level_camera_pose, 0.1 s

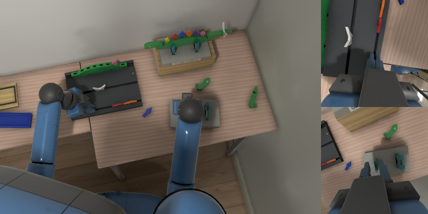R 97 1231 419, -1 92 40, 100 0 1, 28. L -251 1295 424, 39 92 9, 21 0 -98, 6. Base. Camera 1336, 1 95 32, 100 -1 0
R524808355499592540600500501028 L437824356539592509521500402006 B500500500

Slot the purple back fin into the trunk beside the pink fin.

L437819357539592509521500402000
